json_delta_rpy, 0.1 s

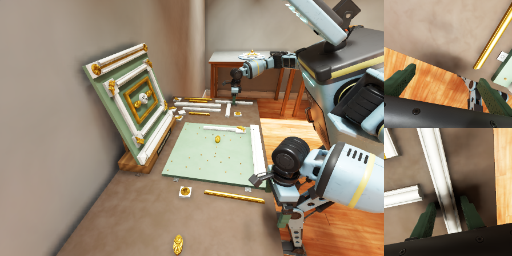R 464 -465 14, 0 0 -100, 2 -100 0, 44. L 299 451 97, 0 0 -100, 19 -98 0, 110. Base. Camera 441 850 623, 22 -81 -54, -97 -24 -5

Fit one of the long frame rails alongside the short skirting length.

{"right": {"position": {"x": 0.1, "y": 0.0, "z": 0.0}, "rotation": {"roll": 0.0, "pitch": 0.2, "yaw": 0.0}}}
